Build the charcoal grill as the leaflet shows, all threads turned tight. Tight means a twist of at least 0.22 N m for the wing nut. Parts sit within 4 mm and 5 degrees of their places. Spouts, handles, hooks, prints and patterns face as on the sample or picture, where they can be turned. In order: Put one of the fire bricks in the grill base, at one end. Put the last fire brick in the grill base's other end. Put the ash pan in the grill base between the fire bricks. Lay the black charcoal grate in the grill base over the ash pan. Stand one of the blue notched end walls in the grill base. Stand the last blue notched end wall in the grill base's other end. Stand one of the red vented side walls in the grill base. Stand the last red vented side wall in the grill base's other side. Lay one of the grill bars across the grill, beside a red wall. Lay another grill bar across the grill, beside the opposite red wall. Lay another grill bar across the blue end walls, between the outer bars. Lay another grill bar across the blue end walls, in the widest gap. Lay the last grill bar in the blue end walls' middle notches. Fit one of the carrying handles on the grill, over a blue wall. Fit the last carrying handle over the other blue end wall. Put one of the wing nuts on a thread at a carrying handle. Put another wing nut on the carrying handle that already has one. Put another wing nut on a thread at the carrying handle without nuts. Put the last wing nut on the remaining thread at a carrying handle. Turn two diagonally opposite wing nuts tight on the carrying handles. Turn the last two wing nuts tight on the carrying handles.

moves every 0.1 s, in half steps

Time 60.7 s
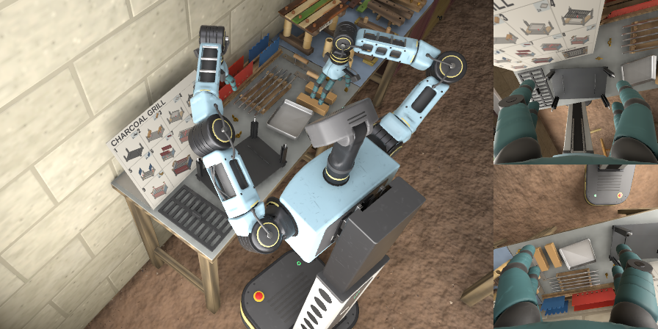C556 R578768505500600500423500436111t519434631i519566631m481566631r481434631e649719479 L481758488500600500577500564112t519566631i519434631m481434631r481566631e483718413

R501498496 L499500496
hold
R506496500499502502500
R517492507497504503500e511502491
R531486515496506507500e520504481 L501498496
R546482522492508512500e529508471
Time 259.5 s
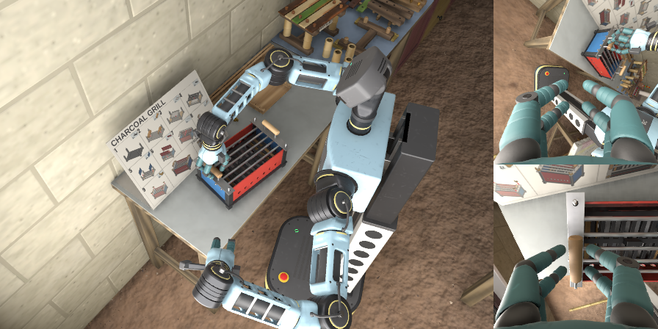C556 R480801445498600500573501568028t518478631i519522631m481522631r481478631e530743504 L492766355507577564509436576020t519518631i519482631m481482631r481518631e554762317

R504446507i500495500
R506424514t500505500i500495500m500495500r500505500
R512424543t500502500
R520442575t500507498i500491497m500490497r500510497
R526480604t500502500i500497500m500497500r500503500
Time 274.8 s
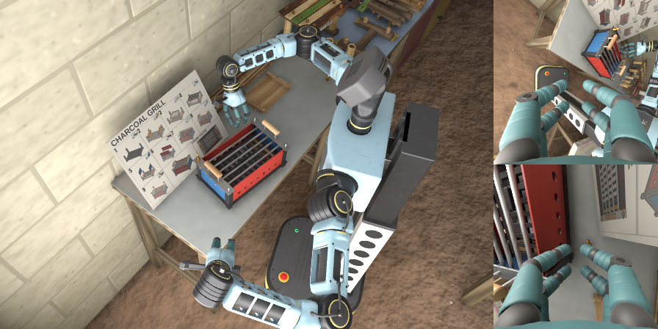C556 R500819509517594470436534569012t519486631i519514631m481515631r481485631e561760555 L492766355507577564509436576020t519518631i519482631m481482631r481518631e554762317

R510588509497490503500
R505562504
R504536501
hold
hold
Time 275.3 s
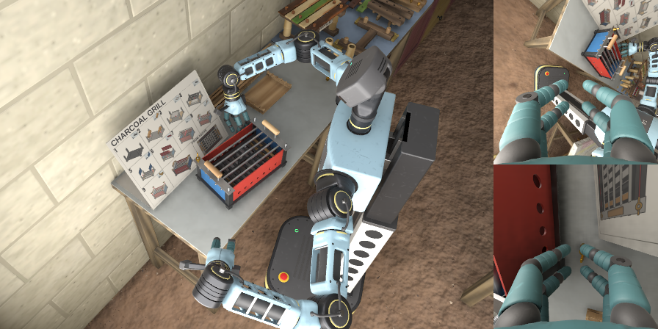C556 R500829510517594469434534567012t519486631i519514631m481515631r481485631e562765554 L492766355507577564509436576020t519518631i519482631m481482631r481518631e554762317

R502502501
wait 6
R500498500
hold
hold
R502500501
hold
hold
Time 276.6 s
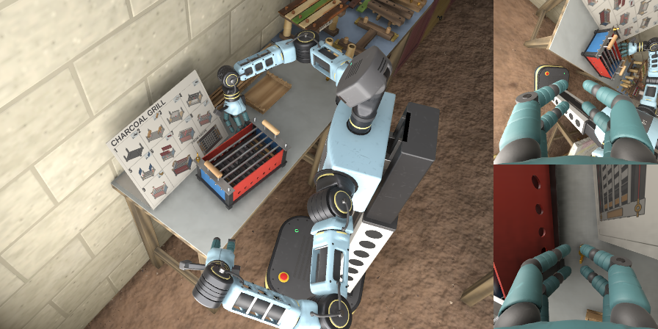C556 R500829510517594469434534567012t519486631i519514631m481515631r481485631e561765554 L492766355507577564509436576020t519518631i519482631m481482631r481518631e554762317

R504508501
R503516503
R503528503
R503536503
R502534501
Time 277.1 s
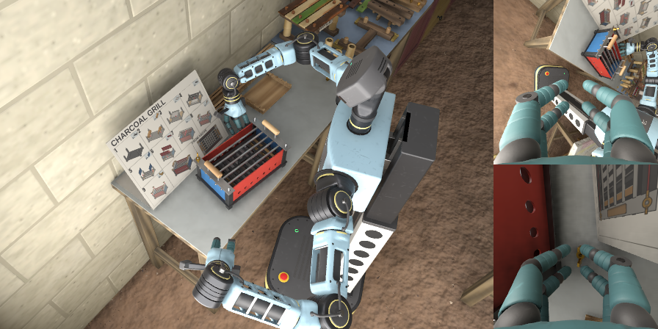C556 R500833510517594469434534567012t519486631i519514631m481515631r481485631e561766554 L492766355507577564509436576020t519518631i519482631m481482631r481518631e554762317

R502528501
R502518501
hold
hold
Rm500501500
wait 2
Rt500505500i500495500m500496500r500504500
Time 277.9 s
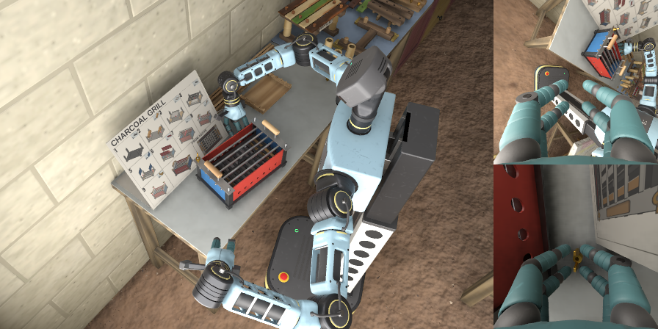C556 R500836510517594470434534567012t519486631i519514631m481513631r481485631e561768553 L492766355507577564509436576020t519518631i519482631m481482631r481518631e554762317

hold
Rt500505500i500495500r500504501
Rt500505500i500495500m500496501r500504501
Rt500505500i500495500r500505500
Rt500500499i500500499m500496501r500506500
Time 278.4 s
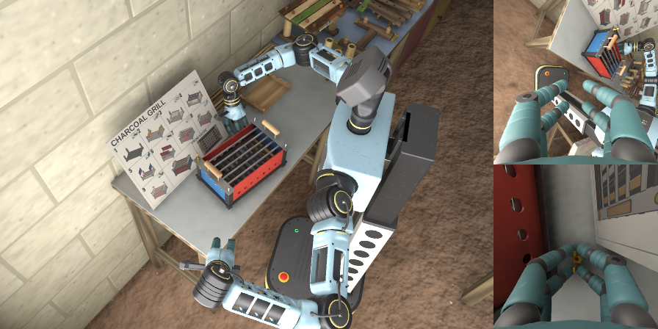C556 R500836510517594469434534567001t519492632i519509632m481509631r481490632e561768553 L492766355507577564509436576020t519518631i519482631m481482631r481518631e554762317

Rt500504498i500494497m500496498r500505497
Rt500508496i500487494m500490495r500511495
Rt500510495i500484492m500486492r500514492
Rt500507497i500487494m500489494r500510495
R504492501m500490495r500510495
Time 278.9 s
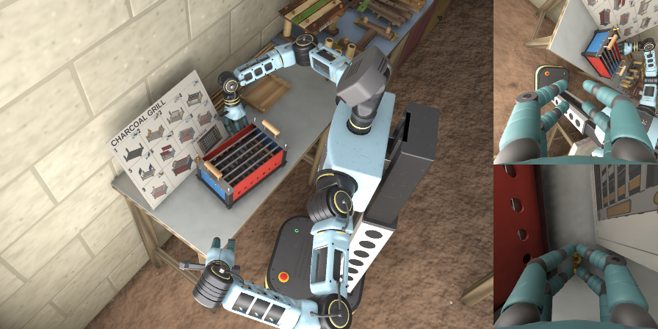C556 R500836510517594469434534567000t519493630i519508631m481507631r481493631e561768553 L492766355507577564509436576020t519518631i519482631m481482631r481518631e554762317

R504482501
R501458502
R501428502
R500398500
R499376496502502499500
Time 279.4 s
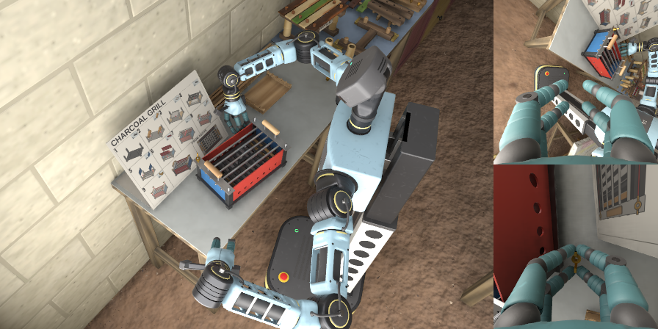C556 R500828510517594469434534567000t519493631i519508631m481507631r481493631e562764555 L492766355507577564509436576020t519518631i519482631m481482631r481518631e554762317

R496368480505512497500t499508497i500486494m500488494r500511495e491444502
R490374457510526495500t499509496i500485493m500486493r500513494
R481394430516544494500t500510496i500483492m500485492r500514493
R474422405521558494500
R472448390523568494500
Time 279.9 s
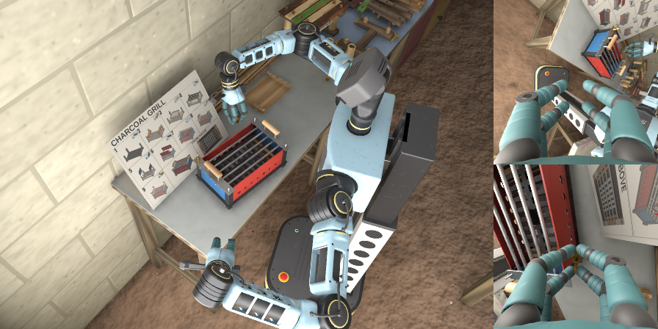C556 R497805501514595474449530581000t519493631i519508631m481507630r481493631e557755552 L492766355507577564509436576020t519518631i519482631m481482631r481518631e554763317

R473464379522572496500
R478472372521576498500
R482474370521578500500
R486474364520578502500
R491474362518578503500
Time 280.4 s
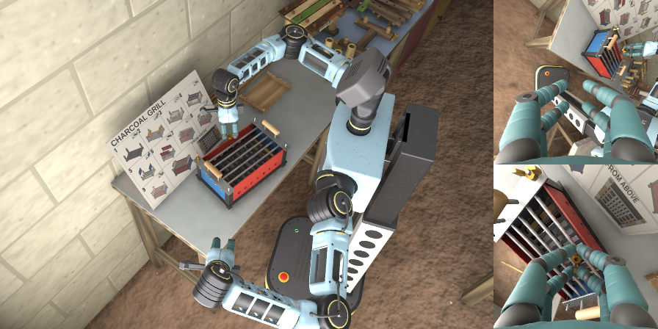C556 R492799477505599484495516599000t519494631i519508631m481507630r481493631e544748540 L492766355507577564509436576020t519518631i519482631m481482631r481518631e554763317

R497474357517578505500
R501474356515578506500
R506474354512576508500
R512476353512576510500
R514486360509572511500
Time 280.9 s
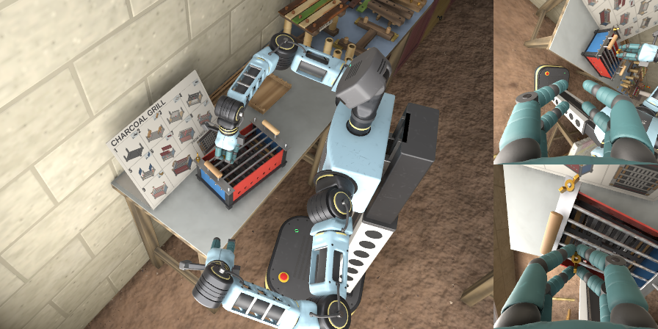C556 R492795449496600495543507590000t519494631i519508631m481507630r481493631e534741518 L492766355507577564509436576020t519518631i519482631m481482631r481518631e554763317

R515502371507566511500
R514518398505552510500
R511528434502534507500
R508530467
R505524489
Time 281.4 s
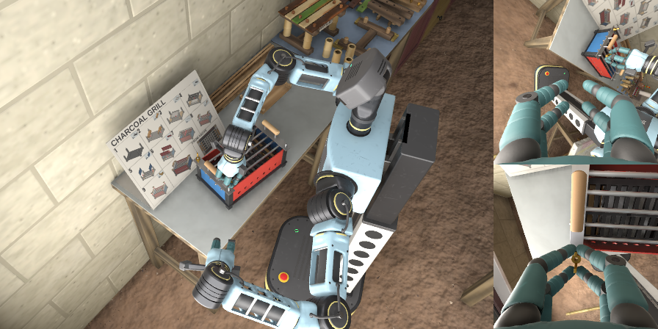C556 R494797431490599501570506572000t519494631i519508631m481507630r481493631e531739500 L492766355507577564509436576020t519518631i519482631m481482631r481518631e554763317

R502518499t499506497i500487494m500490495r500509496
R502512501
R502508501
R502506501
R504504501
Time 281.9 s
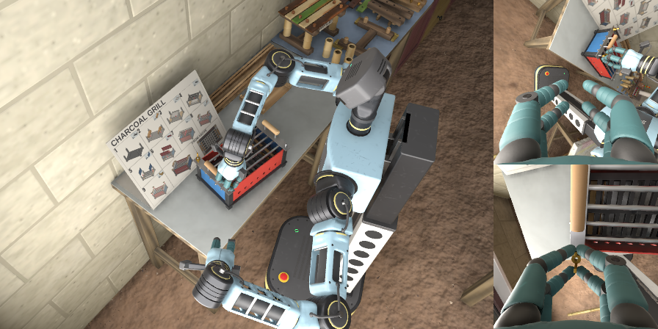C556 R494800430490599501570507571000t518493631i519508631m481507630r481493631e531740500 L492766355507577564509436576020t519518631i519482631m481482631r481518631e554763317

R504504501
hold
hold
hold
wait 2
R502500501500498500500
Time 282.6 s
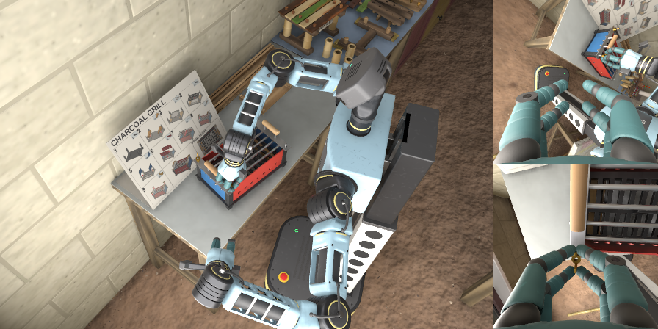C556 R494801430490599501570507571000t518493631i519508631m481507630r481493631e531741500 L492766355507577564509436576020t519518631i519482631m481482631r481518631e554763317

R502502501502496501500
R502504501502492501500
R502504501502492501500
R501504502500492500500
R501506502500492500500
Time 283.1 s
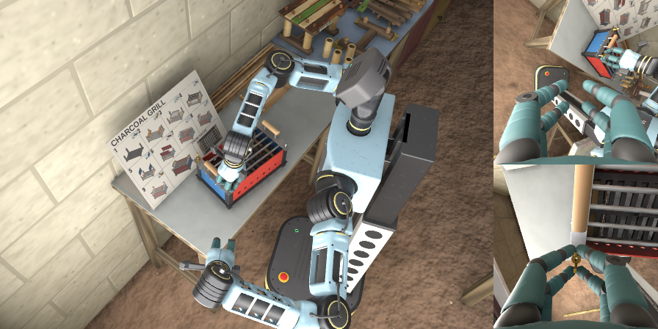C556 R493802430490599501567506574000t518493631i519508631m481507630r481493631e531741499 L492766355507577564509436576020t519518631i519482631m481482631r481518631e554763317

R501508502
R502512501
R502512501
R502514501
R501514502
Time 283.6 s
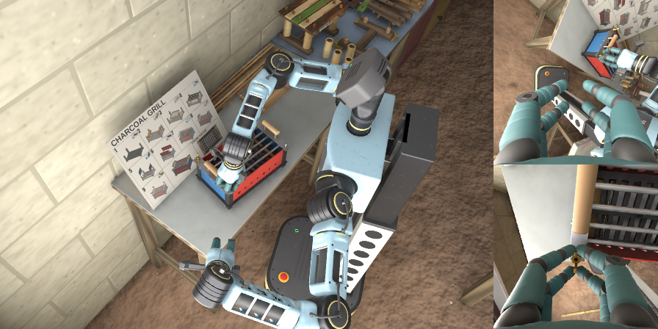C556 R493804430490599501565506575000t518493631i519508631m481507630r481493631e530742499 L492766355507577564509436576020t519518631i519482631m481482631r481518631e554763317

R503514503
R504512501
R504510501t500506498m500489494r500508497
hold
R502502501t500507497i500486493m500488494r500509496
Rt500508496i500485492m500487493r500511495
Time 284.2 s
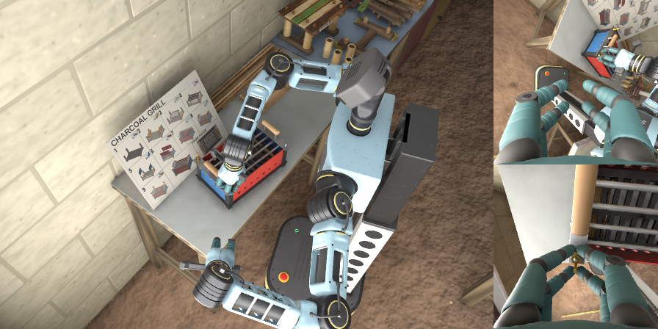C556 R493806430490599501565506575000t519493631i519508631m481507630r481492631e530743500 L492766355507577564509436576020t519518631i519482631m481482631r481518631e554763317

Rt500509496i500484492m500485492r500513494
Ri500483491
hold
R502500501500516500500
R502500501500546500500
R502500501500584500500
R502500501500618500500
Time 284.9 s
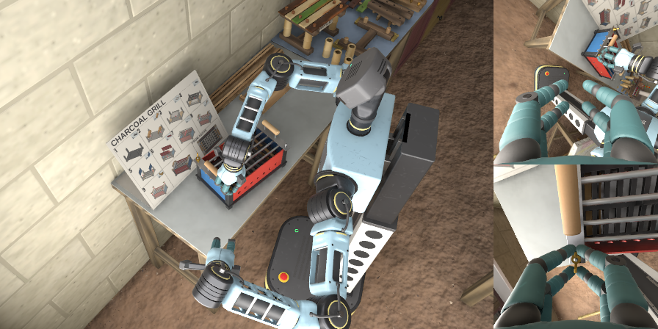C556 R493806430490599504583506556000t519493631i519508631m481507630r481493631e530743498 L492766355507577564509436576020t519518631i519482631m481482631r481518631e554763317

R502500501500614500500t500505498i500491496m500492496r500507497
R502500501500580500500t500501500i500501500m500501500r500501500
Rt500498500i500502500m500502500r500498500
Rt500496500i500504500m500504500r500495500
R504500501500506500500t500494500i500505500m500505500r500494500
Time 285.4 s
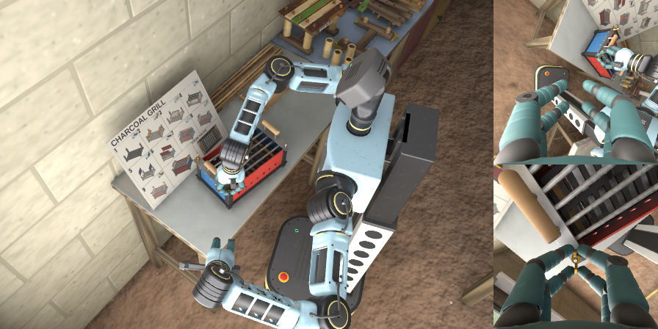C556 R493806430493599507598506516005t519490631i519511631m481511630r481490631e530742495 L492766355507577564509436576020t519518631i519482631m481482631r481518631e554763317

Rt500494500m500506500r500495500
Rt500497500m500503500
hold
R503494503
R503484503
R501472502
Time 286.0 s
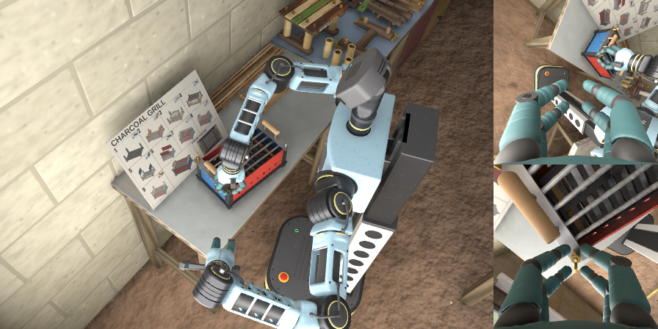C556 R493806430493599508599506516012t519485631i519514631m481515631r481486631e530742495 L492766355507577564509436576020t519518631i519482631m481482631r481518631e554763317

R502460501500498500500
R502458501501490498500
R504464501499480498500
R502470501497466495500
R501472502496452493500
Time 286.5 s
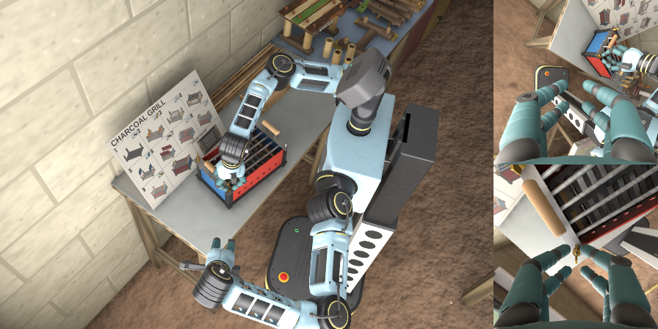C556 R493799430494600507597505524012t519485631i519514631m481515631r481486631e531740495 L492766355507577564509436576020t519518631i519482631m481482631r481518631e554763317

R501472502497440491500
R501470502497432491500
R501470502497432491500
R501472502494434492500
R503476503495446494500
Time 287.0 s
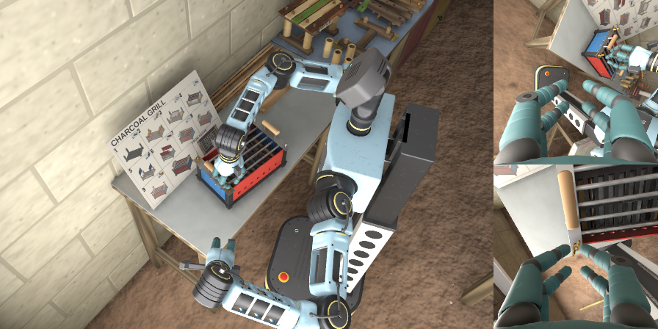C556 R493794430498600503579500561012t519485631i519514631m481515631r481486631e531740497 L492766355507577564509436576020t519518631i519482631m481482631r481518631e554763317

R503482503495460496500
R504488501497474497500
hold
hold
hold
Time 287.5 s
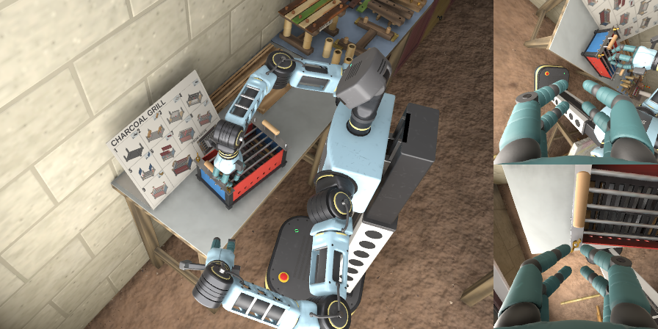C556 R493791430500600500566500575012t519485631i519514631m481515631r481486631e531740497 L492766355507577564509436576020t519518631i519482631m481482631r481518631e554763317

hold
hold
B498500495
B494501481
B489503463
B485504450
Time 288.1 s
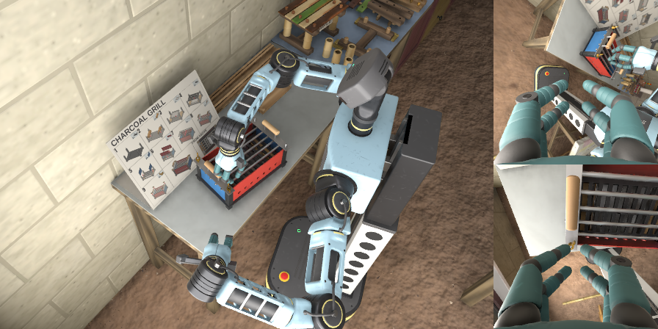C556 R495792435500600500570500572012t519485631i519514631m481515631r481486631e536740499 L490766360510577563513436576020t519518631i519482631m481482631r481518631e550763318

B484503449
B487502459
B493501477
hold
hold
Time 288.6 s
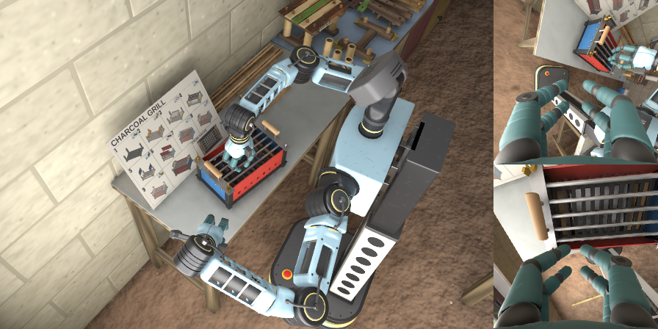C556 R501791444500600500578500563012t519485631i519514631m481515631r481486631e549740503 L487766370518577562522436574020t519518631i519482631m481482631r481518631e541763322

hold
hold
hold
hold
hold
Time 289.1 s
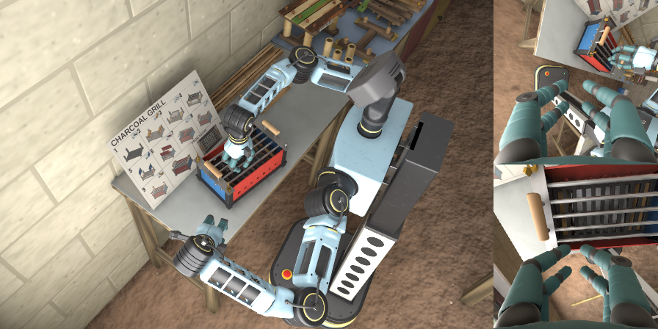C556 R501791444500600500578500563012t519485631i519514631m481515631r481486631e549740504 L487766370518577562522436574020t519518631i519482631m481482631r481518631e541763322

hold
R503486503
R505470506
R510446524500504500500
R515434548501506498500
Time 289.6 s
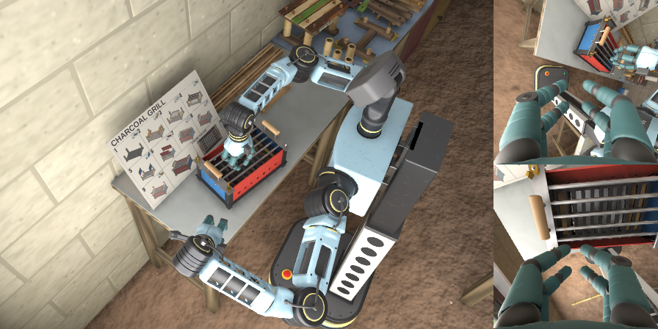C556 R501788445500600500578500563012t519485631i519514631m481515631r481486631e549738504 L486766370518577562522436574020t519518631i519482631m481482631r481518631e541763322

R523450584501512498500
R531476614501516496500
R537504634501518496500
R540524646502520494500
R542534648504520495500
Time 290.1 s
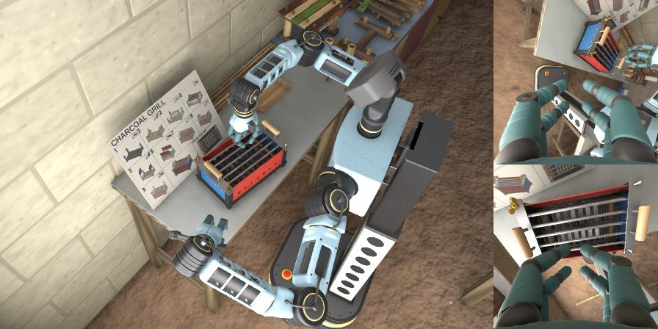C556 R505783465502600500584498555012t519485631i519514631m481515631r481486631e556736522 L486766370518577562522436573020t519518631i519482631m481482631r481518631e541763322

R542538648504520493500
R542540648504520493500
R543542649504522493500
R546542647504522495500
R550542646504522495500
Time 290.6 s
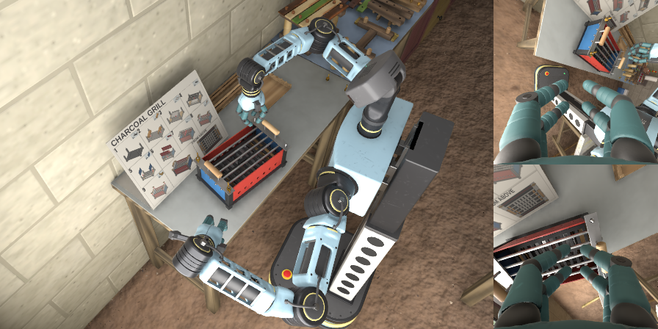C556 R512791493505600502590495542012t519485631i519514631m481515631r481486631e569741541 L486766370518577562522436573020t519518631i519482631m481482631r481518631e541763322

R558542642504520495500
R566540636504520495500
R576542631504520495500
R586540626504520495500e607520553
R596540620506522495500e614514544
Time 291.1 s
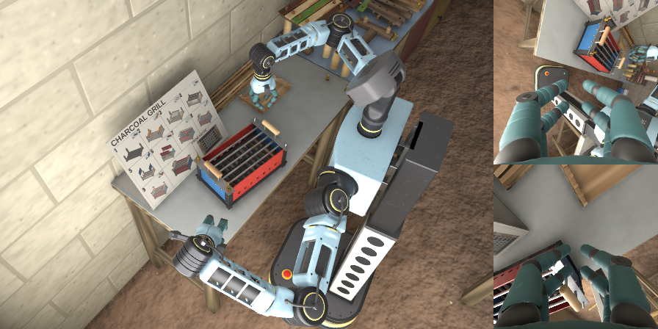C556 R524799519508600502595491530012t519485631i519514631m481515631r481486631e588746554 L486766370518577562522436573020t519518631i519482631m481482631r481518631e541763322

R604540612506520495500
R613538603506520495500
R620536594504520495500
R627536584504518495500
R633536577504518495500
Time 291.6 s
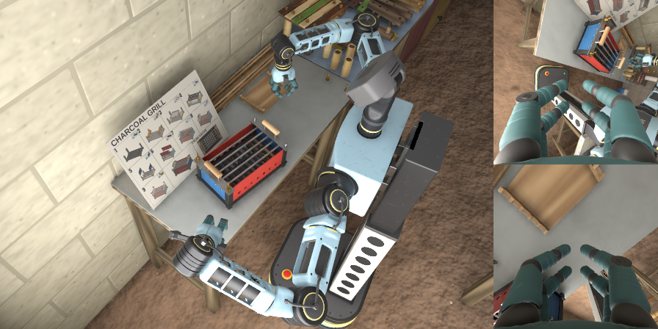C556 R545806540511599504598489516012t519485631i519514631m481515631r481486631e612750560 L486766370518577562522436573020t519518631i519482631m481482631r481518631e541763322

R638536570504518495500
R639534566504518495500
R639532564506518495500
R639532564506516495500
R641532565506516495500
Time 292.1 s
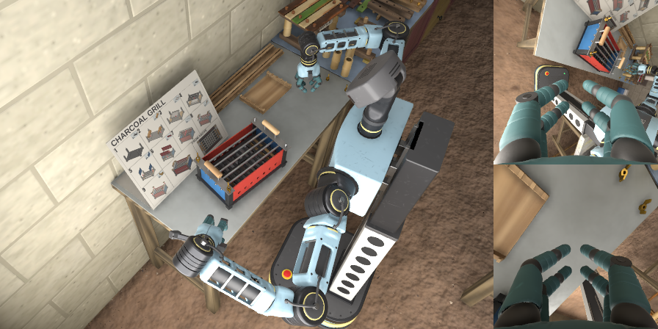C556 R571813553514599505599486504012t519485631i519514631m481515631r481486631e640756556 L487766370518577562522436574020t519518631i519482631m481482631r481518631e541763322

R641532565506516495500
R641534565506518495500
R639534564506518495500e596514422
R641534565506518495500
R637536564504516495500
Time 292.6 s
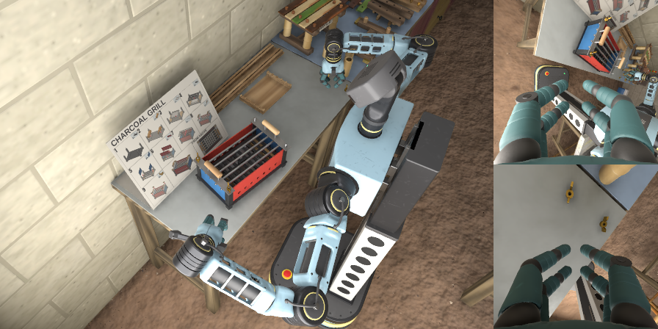C556 R598819566516599506598484493012t519485631i519514631m481515631r481486631e662758542 L487766370518577562522436574020t519518631i519482631m481482631r481518631e541763322

R625542558504514495500
R605546548504512495500
R569546533e523500471
R540540518e508504488
R516528509
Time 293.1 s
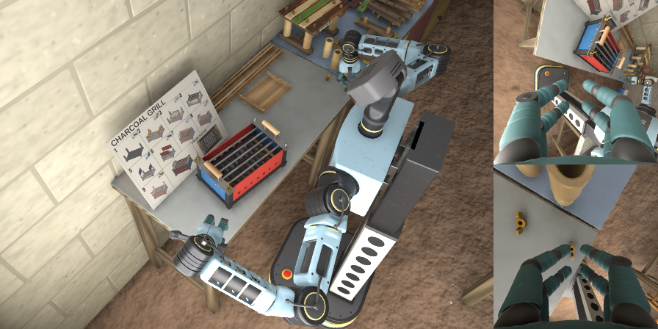C556 R616828575519598506597482485012t519485631i519514631m481515631r481486631e670758533 L487766370518577562522436574020t519518631i519482631m481482631r481518631e541763322

hold
R502506501
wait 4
R500500500
hold
hold
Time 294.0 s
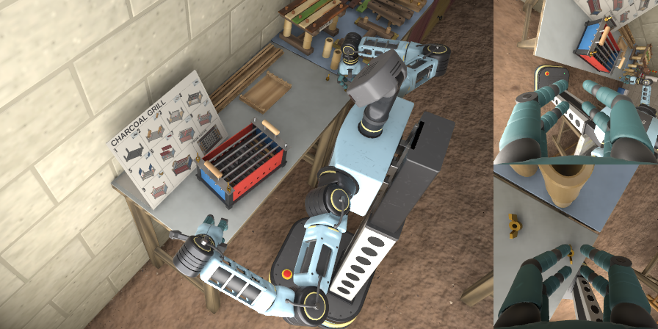C556 R616830575519598506597482485012t519485631i519514631m481515631r481486631e670759533 L487766370518577562522436574020t519518631i519482631m481482631r481518631e541763322

R496508499
R494516498500498500500
R494526498
R494532498499496502500
R496532499
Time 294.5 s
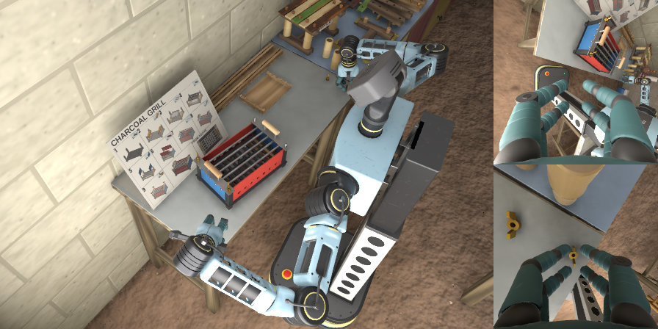C556 R615834575519598506597482486012t519485631i519514631m481515631r481486631e669758535 L487766370518577562522436574020t519518631i519482631m481482631r481518631e541763322

R498528499
hold
R501510498500500500500
hold
hold
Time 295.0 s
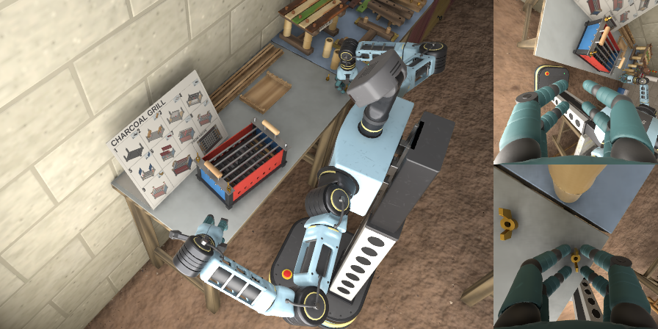C556 R615837575519598506598482487012t519485631i519514631m481515631r481486631e668758536 L487766370518577562522436574020t519518631i519482631m481482631r481518631e541763322

hold
Rt500505500i500495500m500496500r500504500
hold
Rt500505500i500495500r500504500
Rt500505500i500495500m500496500r500504500
Rt500505500i500495500r500504500
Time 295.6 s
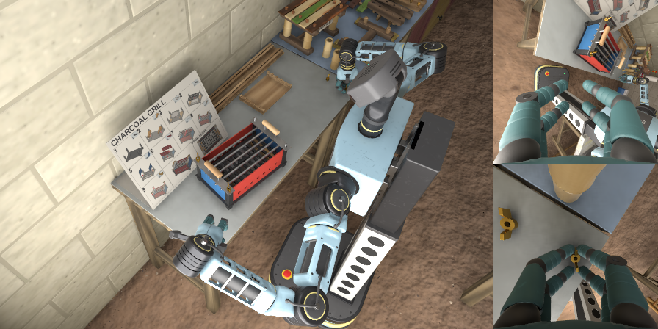C556 R615837574519598506598482487001t519491631i519509632m481510631r481491631e668758536 L487766370518577562522436574020t519518631i519482631m481482631r481518631e541763322

Rt499500500i500500499m500496501r500504501
Ri500500499m500496500r500504500
R502500501t500504499i500494498m500498499r500503499
Rt500509497i500488496m500493496r500508496
Rt500510496i500486494m500490494r500511494
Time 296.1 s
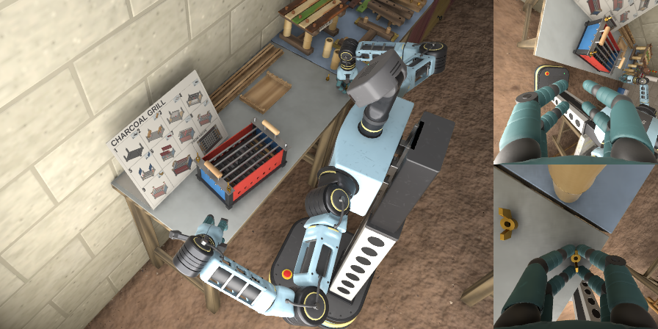C556 R615837575519598506598482487000t519493631i519508631m481508631r481494631e668758536 L487766370518577562522436574020t519518631i519482631m481482631r481518631e541763322

R500498500m500490495
R500486500i500487494r500509495
R496472499m500492496r500508496
R478450489499494502500e501504498
R455436476498488501500e493504508
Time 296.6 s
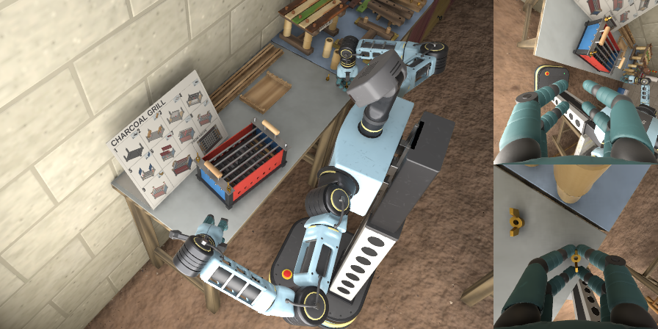C556 R613832574518598506598483488000t519493631i519508631m481507630r481494630e668758535 L487766370518577562522436574020t519518631i519482631m481482631r481518631e541763322

R422432462497482503500e477504527
R396438450497476503500t500509496i500485494m500490496r500510496e459500546
R380448441496472505500t500511495i500484492m500489495r500511494e438498561
R373454437494470505500t500512494i500482491m500487494r500513493e428496568
R370456432494470505500m500488494
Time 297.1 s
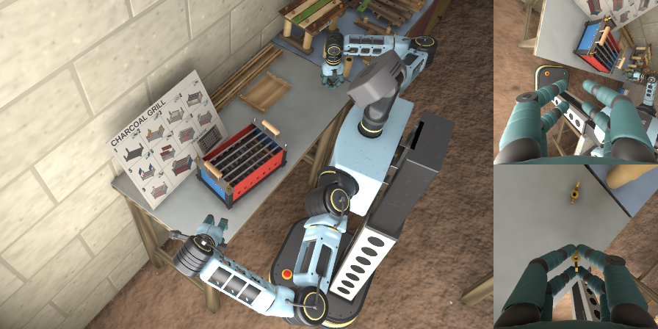C556 R593821564515599507599485505000t519493631i519508631m481505629r481496629e661758543 L487766370518577562522436574020t519518631i519482631m481482631r481518631e541763322

R371458428496470505500r500511494
R375458421496468507500t500511495m500489494r500511494
R380458414496468507500
R389458404496466507500
R395458396496468507500
